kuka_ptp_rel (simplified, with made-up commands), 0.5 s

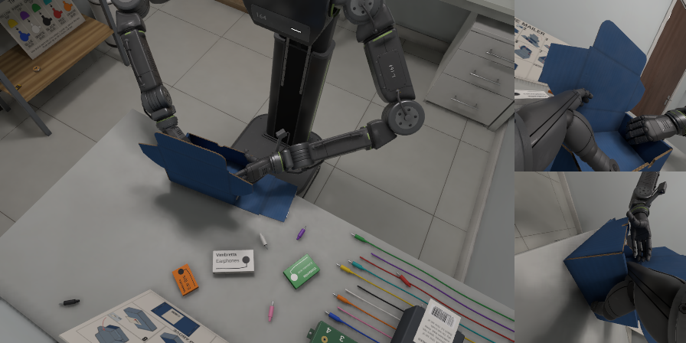R joints 77 41 -113 90 100 -11 -71, 548 -96 821, 54 7 -84, -10 99 1, 7, tips 10 29 104, 17 48 104, 4 50 104, -11 50 102, -23 52 91. L joints 35 50 -72 100 76 12 44, 502 69 888, 13 -93 -33, -97 -5 -23, 81, tips 12 31 89, 18 -110 90, 4 -110 91, -11 -111 88, -25 -98 76. Torso joints 736. Base. Camera 921 375 1740, -44 -23 -86, -51 86 3

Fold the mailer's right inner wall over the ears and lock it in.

R: PTP_REL {A1 1.95, A2 0.42, A3 -1.71, A4 1.57, A5 -2.28, A6 0.64, A7 3.39}
R: GRIP(9.6)
R: SET_thumb({thumb_x -2.6, thumb_y -10.2, thumb_z 2.3})
R: SET_index({index_x 0.0, index_y 2.5, index_z -0.1})
R: SET_middle({middle_x 0.0, middle_y 1.4, middle_z 0.4})
R: SET_ring({ring_x -0.1, ring_y 2.6, ring_z 0.4})
R: SET_little({little_x -0.1, little_y 1.9, little_z 0.0})
L: PTP_REL {A1 -4.92, A2 2.42, A3 8.35, A4 6.39, A5 13.87, A6 -4.53, A7 -14.87}
L: SET_thumb({thumb_x 10.3, thumb_y -1.8, thumb_z 3.4})
L: SET_index({index_x 0.1, index_y 2.0, index_z 0.9})
L: SET_middle({middle_x -0.1, middle_y 1.1, middle_z 0.1})
L: SET_ring({ring_x 0.3, ring_y 0.8, ring_z 1.7})
L: SET_little({little_x 1.3, little_y -5.7, little_z -5.4})
SET_torso({t1 1.9})
